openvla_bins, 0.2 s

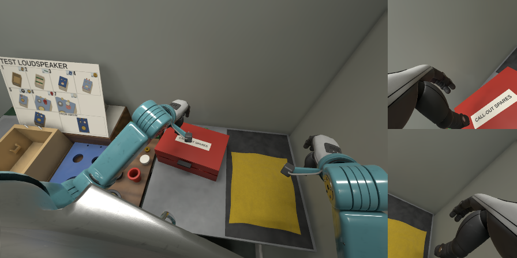R 312 83 485, 12 42 90, 48 -82 32, 65, tips 15 7 124, 21 87 126, 4 87 125. L -41 -22 614, 5 44 89, -29 86 -41, 60, tips 15 -9 125, 21 -84 126, 4 -84 125. Base. Head 24 53. Camera 719, 0 -61 -80

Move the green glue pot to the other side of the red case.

128 128 128 128 128 128 173 128 128 128 128 128 128 128 128 128 128 113 133 120 135 148 159 128 128 128 128 128 128 128 128 128 128 128 128 128 128
